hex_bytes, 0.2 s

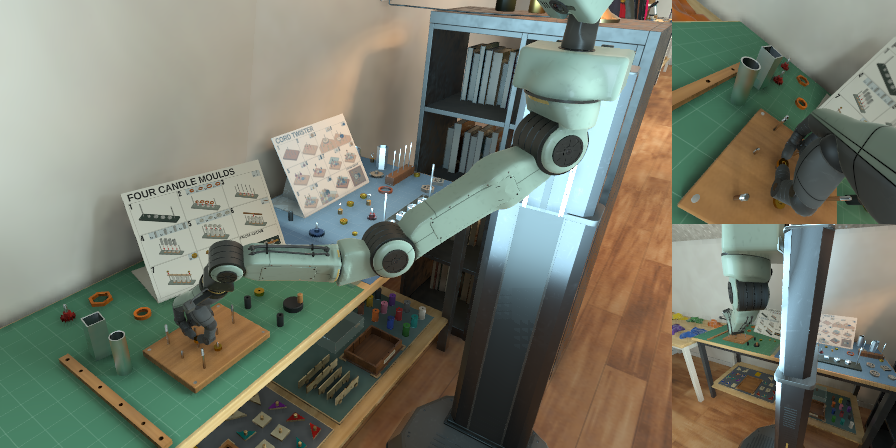R -293 784 875, 8 99 -8, -79 12 60, 3, tips 23 40 129, 25 70 131, 8 54 76, -14 51 68. Base. Camera 821, 1 47 88, 100 -3 0

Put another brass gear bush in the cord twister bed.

7FF80A849800800800FFF800800800800800800800800800800800800800800800
